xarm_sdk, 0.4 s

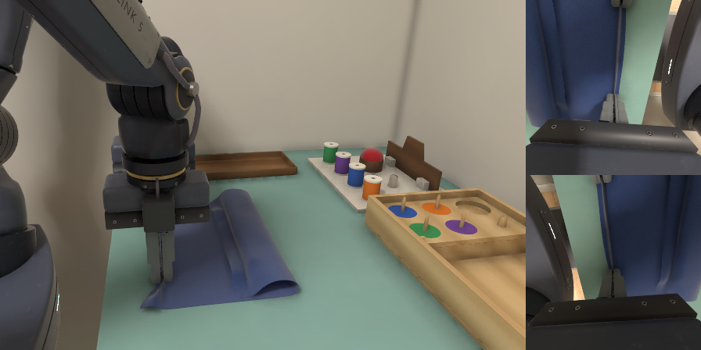R 317 -29 13, 0 1 -100, 100 -2 0, 2. L 319 116 13, 0 0 -100, -100 3 0, 2. Base. Camera 306 -489 323, 26 89 -37, 97 -26 4
right.set_servo_cartesian([317.3, -28.5, 13.0, 179.9, -0.4, 88.7])
right.set_gripper_position(14)
left.set_servo_cartesian([318.6, 116.1, 13.1, 179.9, 0.0, -91.5])
left.set_gripper_position(14)
base.move(0.0, 0.0, 0.0)

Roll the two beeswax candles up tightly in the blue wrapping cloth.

right.set_servo_cartesian([344.5, -29.8, 50.9, 180.3, 0.3, 88.2])
right.set_gripper_position(22)
left.set_servo_cartesian([346.6, 115.1, 50.9, 179.7, 0.4, -92.1])
left.set_gripper_position(22)
base.move(0.0, 0.1, 0.0)
